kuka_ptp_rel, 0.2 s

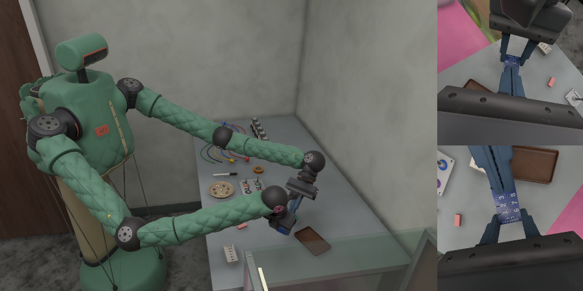R joints 62 15 -45 66 -118 92 -42, 1004 -46 121, 9 35 -93, 98 -22 1, 40. L joints 67 10 -41 49 -93 92 -74, 1022 5 170, -15 -69 -71, -98 21 0, 0. Torso joints 689. Camera 1194 -897 988, -40 76 -51, 89 45 -3

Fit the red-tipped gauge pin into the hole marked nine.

R: GRIP(29.6)
L: PTP_REL {A1 -0.07, A2 -0.01, A3 -0.04, A4 -0.05, A5 -0.01, A6 -0.08, A7 -0.10}
L: GRIP(0.0)
